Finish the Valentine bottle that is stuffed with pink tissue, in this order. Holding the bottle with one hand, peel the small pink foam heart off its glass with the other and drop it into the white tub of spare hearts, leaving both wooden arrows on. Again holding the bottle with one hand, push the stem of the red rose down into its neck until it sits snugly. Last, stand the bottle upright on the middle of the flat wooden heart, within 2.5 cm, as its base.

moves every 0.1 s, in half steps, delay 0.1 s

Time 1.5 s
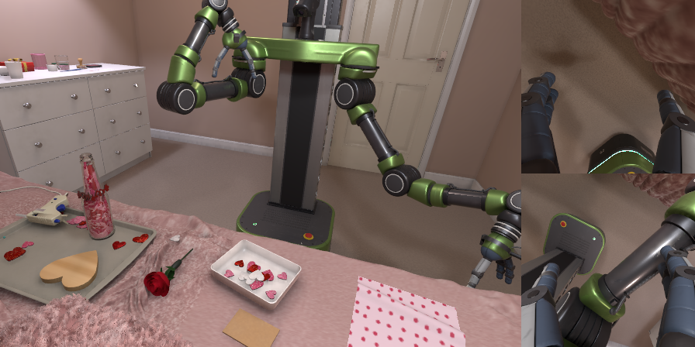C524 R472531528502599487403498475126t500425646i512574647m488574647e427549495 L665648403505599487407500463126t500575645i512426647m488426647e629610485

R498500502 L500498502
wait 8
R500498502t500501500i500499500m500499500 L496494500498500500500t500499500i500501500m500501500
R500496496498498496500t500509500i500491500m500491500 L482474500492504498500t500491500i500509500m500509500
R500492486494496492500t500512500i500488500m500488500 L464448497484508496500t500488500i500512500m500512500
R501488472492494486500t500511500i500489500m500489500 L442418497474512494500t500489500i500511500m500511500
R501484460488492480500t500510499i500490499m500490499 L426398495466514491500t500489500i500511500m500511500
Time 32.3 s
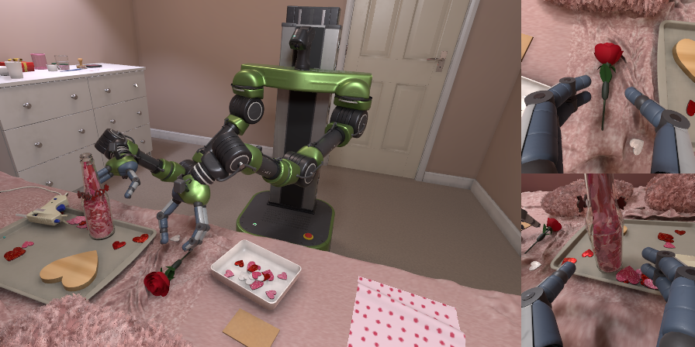C524 R396604423506532406400501494086t500448646i512551647m488551647e429633523 L455605378481579441405500530043t500531646i512470647m488470647e532596468

R504496500
hold
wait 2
R502504480t500501500i500499500 L500514490t500498499i500502499m500502499
R503510460t500504500i500497500m500497500 L496528478t500493499i500505499m500505499
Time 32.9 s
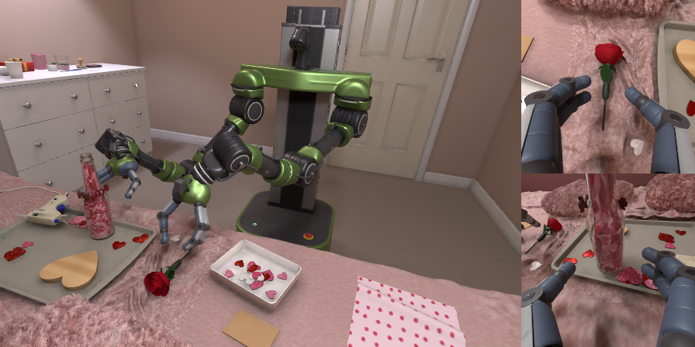C524 R396604423506532406400501494086t500448646i512551647m488551647e429633523 L455606378481579441405500530043t500530645i512470647m488471647e532596468

R505518444t500503500 L493542468500502500500t500497500i500502500m500502500
R505520438i500498500m500498500 L491542468t500494498i500505499m500505499
R505518440t500506500i500495500m500495500 L493540472t500502501i500500501m500500501
R505516444t500501500i500499500m500499500 L492534476
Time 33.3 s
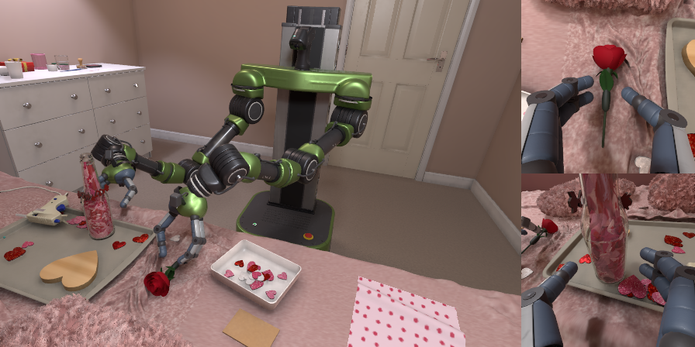C524 R397607413506532406400501494079t500452646i512548647m488548647e430630518 L454613372481579441405500531033t500525644i512475646m488475646e532591466

R505516448t500505500i500496500m500496500 L494530478t500503501
R503514454t500498500i500501500m500501500 L496524480i500499500m500499500
R505508468 L498516488
Rm500501500
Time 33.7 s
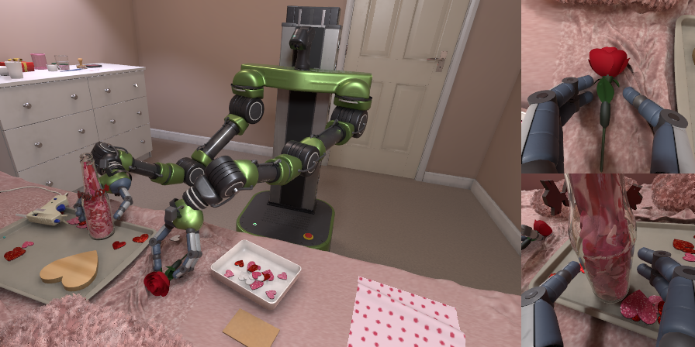C524 R397610405506532406400501494077t500453646i512546647m488547647e430626514 L453618369481579441405500531038t500528645i512473647m488473647e532584465

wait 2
Li500501500
hold
Rt500505498i500495498m500495498 Lt500495500m500505500
Li500501500
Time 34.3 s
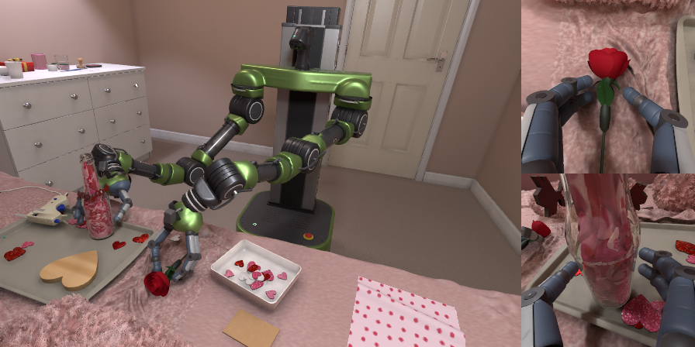C524 R397610404506532406400501494078t500452646i512547647m488547647e430626514 L452618368481579441405500531038t500528645i512472647m488473647e532583465

Rt500505496i500495496m500495496 Lt500495500i500501500m500505500
Rt500505493i500495493m500495493 Lt500495500i500501500m500505500
Rt500505493i500496493m500496493 Lt500495500i500501500m500505500
Rt500505493i500496493m500496493 Lt500498500m500505500
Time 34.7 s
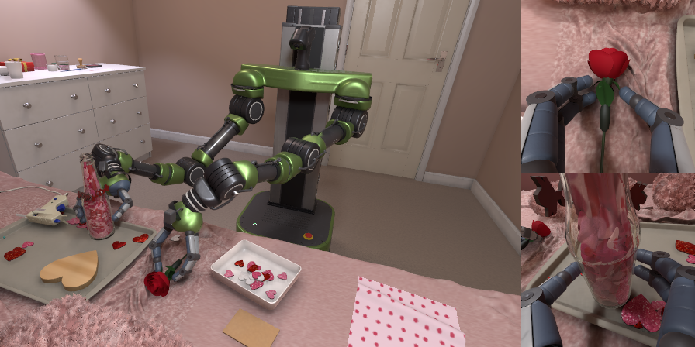C524 R397610404506532406400501494062t500459640i512539641m488539641e430626514 L452618368481579441405500531029t500522645i512472647m488479647e532583465

Rt500505493i500496493m500496493 Lt500501500m500505500
Rt500501500i500499500m500499500 Lt500498500m500501500
Rt500504501i500497502m500497502 Lt500493498i500504499m500503498
Rt500508501i500495502m500494502 Lt500488496i500508498m500506497
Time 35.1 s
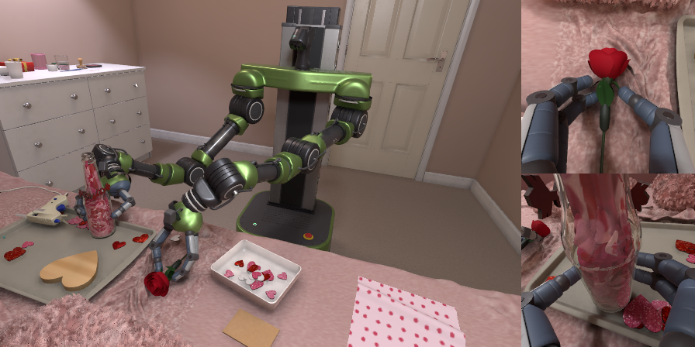C524 R397610404506532406400501494059t500461635i512537636m488538636e430626514 L452618368481579441405500531027t500522646i512472647m488482647e532583465

Rt500511499i500492500m500492500 Lt500487495i500510498m500509497
Rm500492499
Rt500510497i500492498m500492498
Lt500494498i500507498m500506498
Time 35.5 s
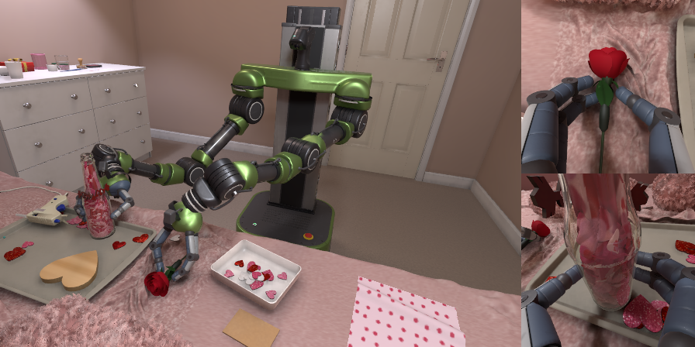C524 R397610404506532406400501494057t500463636i512537638m488537638e430626514 L452618368481579441405500531023t500518644i512474646m488483646e532583465

Rt500509498
hold
Li500506499
L504498504
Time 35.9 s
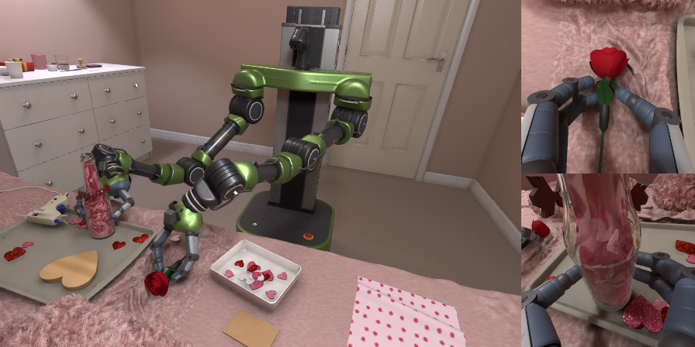C524 R397610404506532406400501494057t500463636i512536637m488537637e430626514 L452618368481579441405500531022t500518644i512474646m488483646e532583465

hold
hold
hold
hold
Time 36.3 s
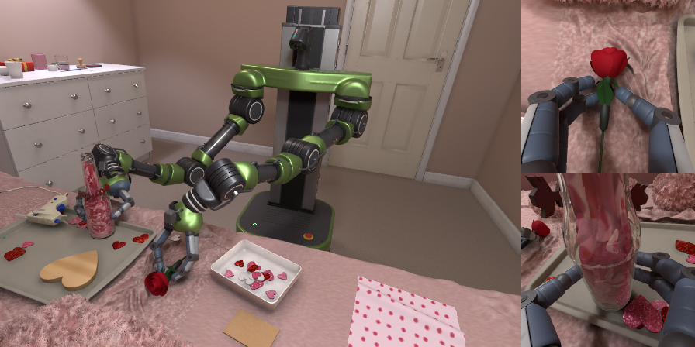C524 R397610404506532406400501494057t500463636i512536637m488537637e430626514 L452618368481579441405500531021t500518644i512475646m488483646e532583465

hold
hold
L504498506
hold
Lt500494499i500506498m500506498
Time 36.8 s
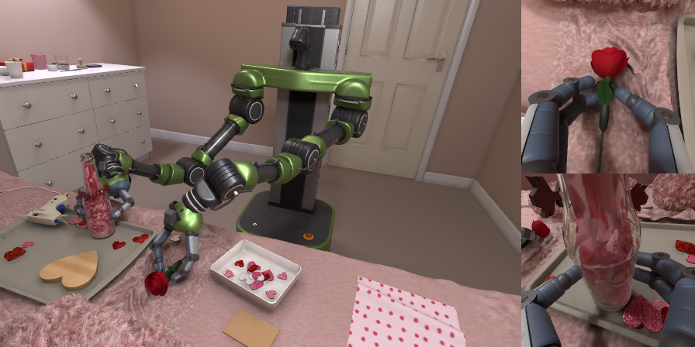C524 R397610404506532406400501494057t500463636i512536637m488537637e430626514 L453618369481579441405500531020t500517644i512475646m488484646e532584465

Lt500493498m500506498
Lt500493498i500507498m500507498
Lt500492497
L502492504i500508498m500508497
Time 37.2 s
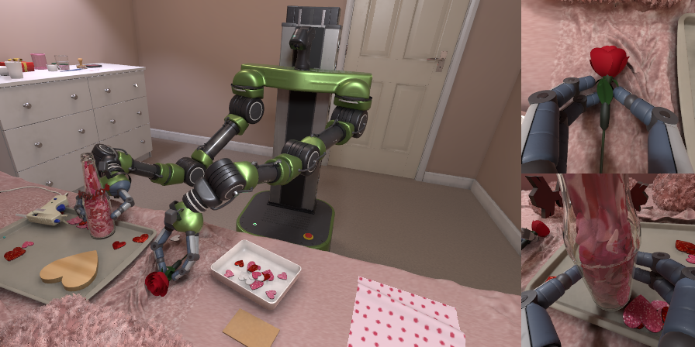C524 R397610404506532406400501494057t500463636i512536637m488537637e430626514 L453618369481579441405500531017t500515644i512475646m488484646e532585465

L504470506494502504500t500492497i500509498
L504442510488504508500
R502490500 L506406516478506514500m500507498
R504484500 L504382522472506517500
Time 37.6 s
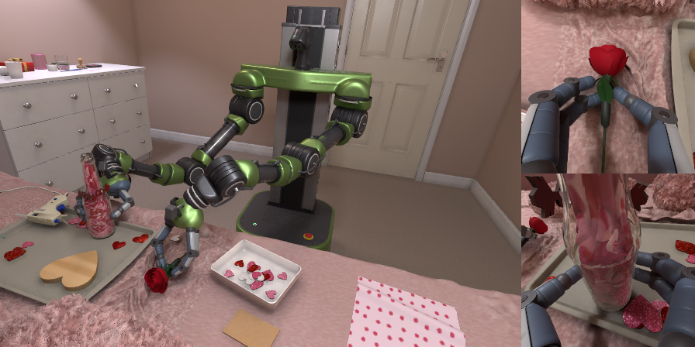C524 R397610404506532406400501494057t500463636i512536637m488537637e430626514 L453613370478576439405499532014t500513643i512477646m488488644e533591466

R512482498 L497368530466508521500t500493498m500505499
R520486498 L491366536462510523500m500506498
R526492496 L483380542460512523500i500507498m500505498
R528496495 L477392544460512523500t500494498
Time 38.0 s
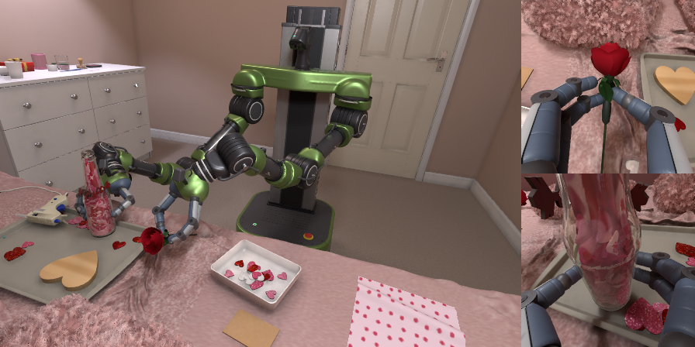C524 R399608404506532406400501494057t500463636i512536637m488537637e431626514 L451592374467560427407495538009t500511643i512478646m488490645e533601469

R526498496 L471400545460512523500i500508498
R520504498 L469402545460512523500
R512506500 L469406547460512525500m500505498
R506508500 L467406547460512525500
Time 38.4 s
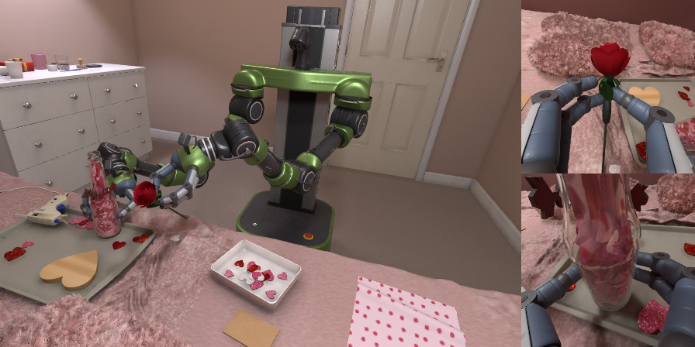C524 R403609403506532406400501494057t500463636i512536637m488537637e433628514 L446575381455536418411493545009t500511643i512479646m488490645e532607473

L469408547458512525500m500506498
L467406545458512525500
L467408547458512523500
L467408545460512525500
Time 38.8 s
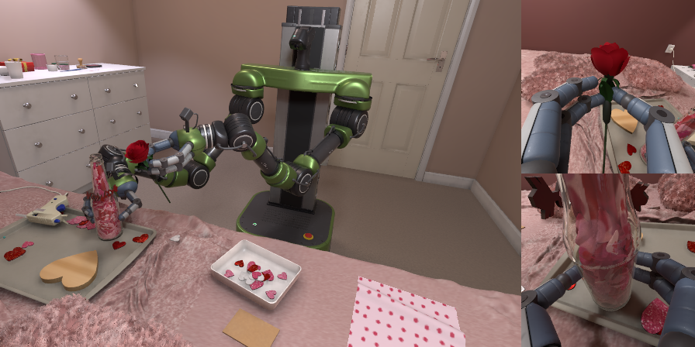C524 R403610403506532406400501494057t500463636i512536637m488537637e433629514 L440559388446510416416493553008t500510643i512479646m488490645e530609476

L469408545460512525500t500497499i500504499m500503499
L467408545460512525500
L465406545458512523500
L459408545458512523500t500497500
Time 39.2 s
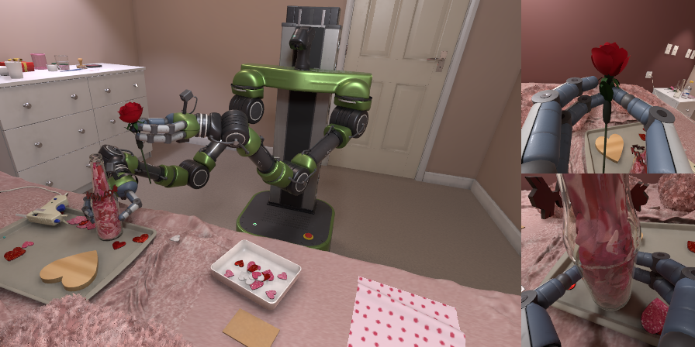C524 R403610403506532406400501494057t500463636i512536637m488537637e433629514 L434543396441483421421495560009t500511643i512479646m488490645e527608477

L445414545462510523500
L427426545466510521500
L411452540476506516500
L403474534i500505499m500504498
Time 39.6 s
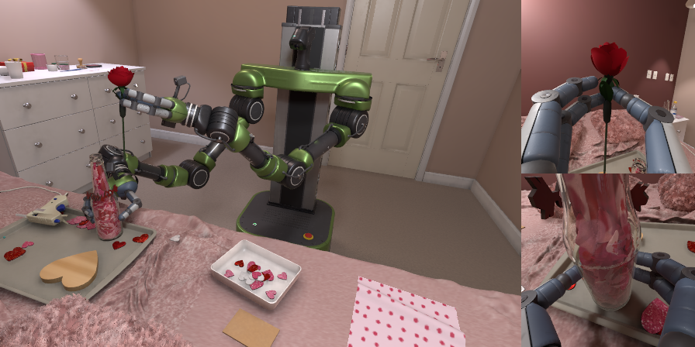C524 R403610403506532406400501494057t500463636i512536637m488537637e433628514 L423529403440459431425499566009t500511644i512479646m488490645e521599479

L408494526494502504500
L422500521t500496498i500506499m500505498
L450502513t500494497i500507498m500506498
hold
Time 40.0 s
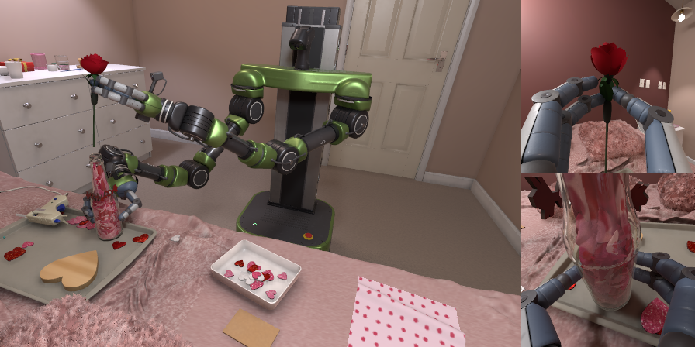C524 R403610403506532406400501494057t500463636i512536637m488537637e433629514 L408528407441455434426500567008t500511644i512479646m488490645e515588482

Lt500494498
Lt500496499i500505499m500504498
Lt500497499
hold
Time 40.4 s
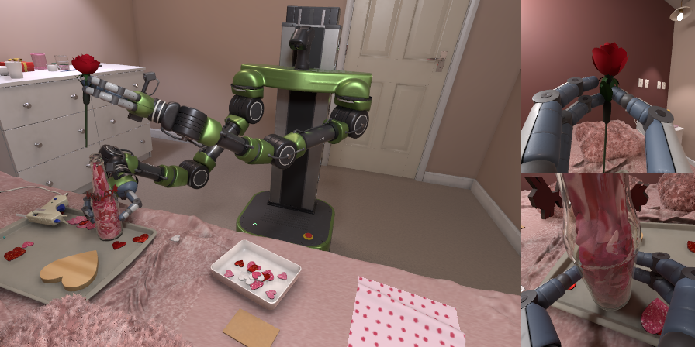C524 R403610403506532406400501494057t500463636i512536637m488537637e433629514 L406528407441455434426500567007t500510643i512480646m488491645e515587482

hold
L500502498504500492500t500496499i500505499m500505499
L498508496510500484500t500495498m500506498
L496516494516500480500i500506499
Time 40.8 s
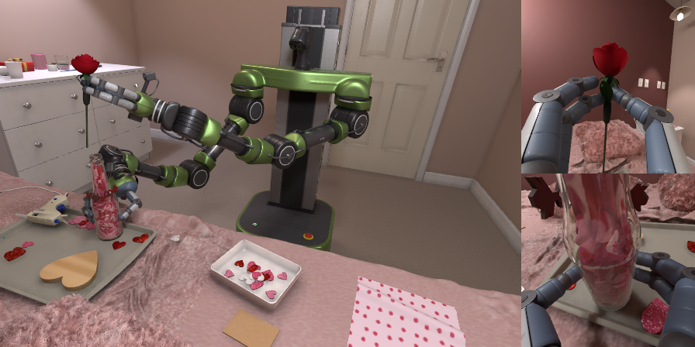C524 R403610403506532406400501494057t500463636i512536637m488537637e433628514 L406528407440457433426500567007t500510644i512480646m488491645e515586482

L498526494516498482500t500494498
L498538496512500488500
L500550498
L502570500502500498500
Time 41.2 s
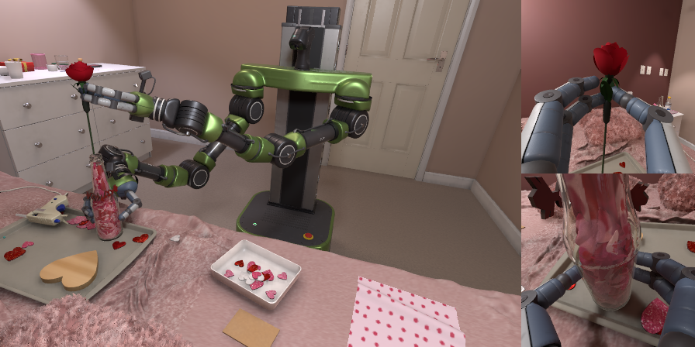C524 R403610403506532406400501494057t500463636i512536637m488537637e433628514 L405534406436468430426502567007t500510644i512480647m488491645e515588482

L504586502
L504602502i500506498m500507497
L504604502
L504592502
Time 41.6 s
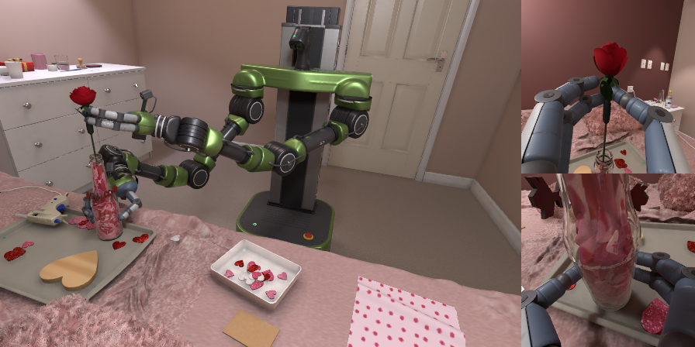C524 R403610403506532406400501494057t500463636i512536637m488537637e433628514 L404548405436469430426502567006t500510644i512481647m488491645e517598483

L504572502
L504550502
L502538502
L502530502
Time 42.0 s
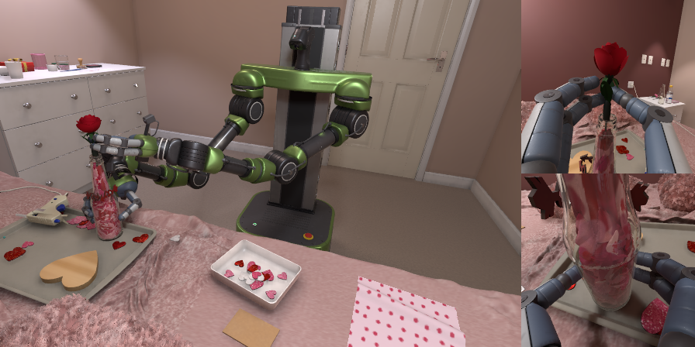C524 R403610403506532406400501494057t500463636i512536637m488537637e433628514 L405561405436469430426502567006t500510644i512481646m488491645e518603484

L502526502
hold
L502512502t500494498i500506498m500508497
L502510502t500493497i500508497m500509496
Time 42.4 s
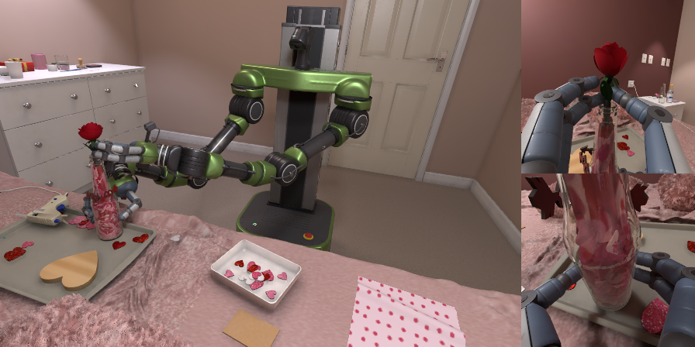C524 R403610403506532406400501494057t500463636i512536637m488537637e433628514 L405564405436468430425502567006t500509644i512481646m488491645e519604485

L502510502t500492496i500509497m500510495
Lt500491496m500511495
Li500510497
hold
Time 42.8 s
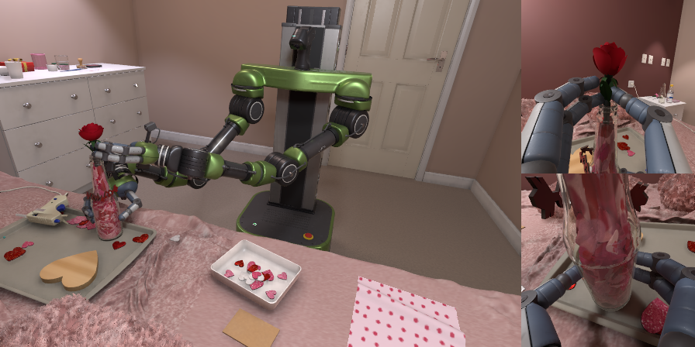C524 R403610403506532406400501494057t500463636i512536637m488537637e433628514 L405564405437468430425502567006t500509643i512481646m488491646e519604485

hold
L502504502
L502500502
L502498502
